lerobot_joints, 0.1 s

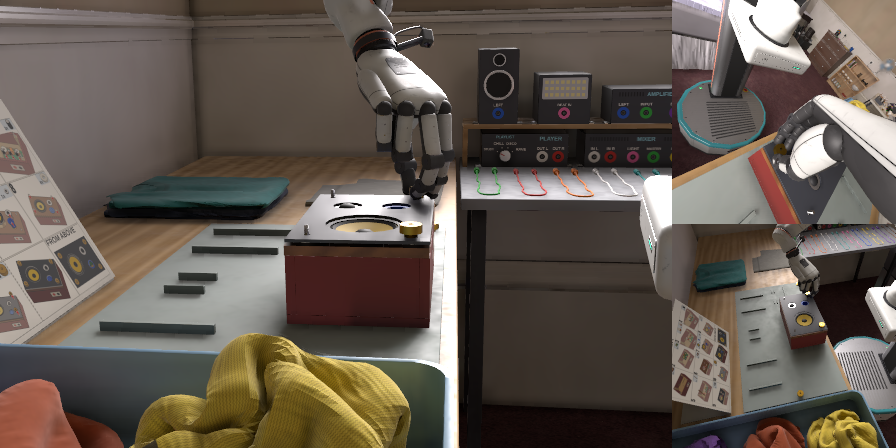R joints 22 33 95 -19 105 166, 487 -131 136, 0 0 -100, -69 72 1, 16, tips 21 48 176, 34 86 178, 9 85 177, -15 61 79, -31 59 72. Torso joints 515. Base. Camera 257 999 347, 29 -93 -23, -96 -29 -2
{"j1.pos": 21.9, "j2.pos": 33.5, "j3.pos": 94.5, "j4.pos": -18.5, "j5.pos": 105.1, "j6.pos": 165.9, "grip.pos": 12, "thumb_x.pos": 20.9, "thumb_y.pos": 48.1, "thumb_z.pos": 176.2, "index_x.pos": 33.9, "index_y.pos": 85.7, "index_z.pos": 178.5, "middle_x.pos": 8.9, "middle_y.pos": 85.0, "middle_z.pos": 177.5, "ring_x.pos": -14.6, "ring_y.pos": 60.7, "ring_z.pos": 79.5, "little_x.pos": -31.2, "little_y.pos": 59.2, "little_z.pos": 72.3, "t1.pos": 515.0, "forward.pos": 0.0, "left.pos": 0.0, "turn_left.pos": 0.0}

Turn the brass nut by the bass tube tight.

{"j1.pos": 21.9, "j2.pos": 33.4, "j3.pos": 94.6, "j4.pos": -18.5, "j5.pos": 104.9, "j6.pos": 165.8, "grip.pos": 1, "thumb_x.pos": 22.0, "thumb_y.pos": 50.9, "thumb_z.pos": 175.4, "index_x.pos": 33.9, "index_y.pos": 83.8, "index_z.pos": 177.8, "middle_x.pos": 8.9, "middle_y.pos": 83.8, "middle_z.pos": 177.0, "ring_x.pos": -14.6, "ring_y.pos": 60.9, "ring_z.pos": 79.3, "little_x.pos": -30.1, "little_y.pos": 58.6, "little_z.pos": 72.8, "t1.pos": 515.0, "forward.pos": 0.0, "left.pos": 0.0, "turn_left.pos": 0.0}
